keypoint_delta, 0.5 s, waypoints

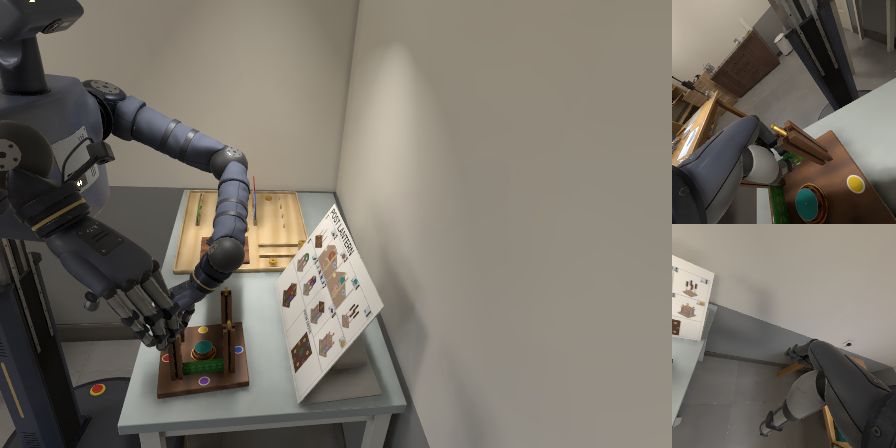R -211 400 417, 0 100 0, 96 0 -27, 96, tips 15 -12 123, 21 106 124, 4 106 125, -13 107 122, -28 104 102. L -276 726 727, -2 100 -6, 95 4 30, 0, tips 16 -38 124, 17 -53 126, 6 -44 68, -10 -41 61, -21 -40 55. Base. Camera 817, 6 50 86, 99 -11 0

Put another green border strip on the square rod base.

R500500500t500500500 L499539500501500501501500501t500496499i500504499m500500500r500500500l500500500 B500500500
